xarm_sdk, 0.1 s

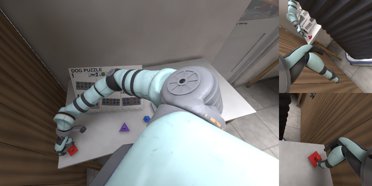R 407 32 820, 0 0 -100, -11 99 0, 24, tips 12 14 105, 13 65 105, 5 36 62. L 68 331 814, 0 0 -100, -62 79 0, 81, tips 13 10 103, 18 -89 104, 3 -90 105. Base. Head -55 52. Camera 50 -60 1475, 33 -50 -80, -82 -57 3
right.set_servo_cartesian([407.1, 32.3, 819.9, 179.8, -0.1, -173.8])
right.set_gripper_position(257)
right.move_thumb(12.5, 13.5, 104.6)
right.move_index(12.7, 64.8, 105.4)
right.move_middle(4.8, 36.2, 62.1)
left.set_servo_cartesian([67.9, 330.8, 814.4, -179.8, 0.0, -141.8])
left.set_gripper_position(850)
left.move_thumb(12.7, 10.3, 103.3)
left.move_index(17.8, -89.0, 104.3)
left.move_middle(3.4, -89.5, 105.2)
base.move(0.0, 0.0, 0.0)
head.move(-54.9, 52.1)

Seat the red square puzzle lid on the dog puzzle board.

right.set_servo_cartesian([407.1, 30.5, 802.4, 179.8, -0.1, -173.8])
right.set_gripper_position(107)
right.move_thumb(12.5, 25.5, 104.6)
right.move_index(12.7, 53.8, 105.4)
right.move_middle(4.8, 36.3, 62.3)
left.set_servo_cartesian([67.9, 330.8, 814.4, -179.8, 0.1, -141.8])
